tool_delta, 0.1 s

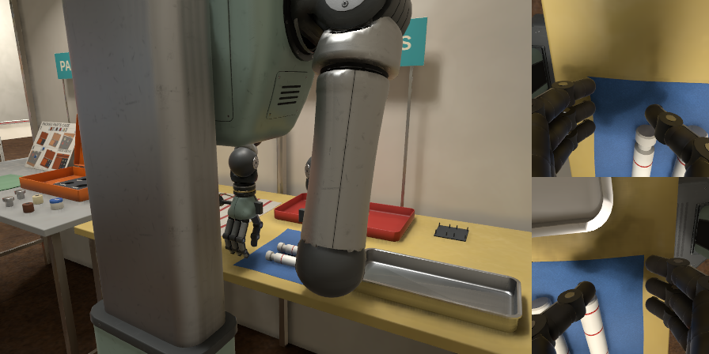R 124 429 840, 0 100 0, -55 0 -84, 48, tips 0 -33 145, 23 32 147, 0 32 146, -23 32 146. L -61 434 968, 0 100 0, 56 0 83, 47, tips 0 33 145, 23 -32 147, 0 -32 147, -23 -32 147. Base. Camera 1281, -1 24 97, 100 2 0

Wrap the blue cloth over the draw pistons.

R499498520500500501501t500500500i500500500m500500500r500499500 L499498516500500500501t500501500i500500500m500500500r500500500 B500500500
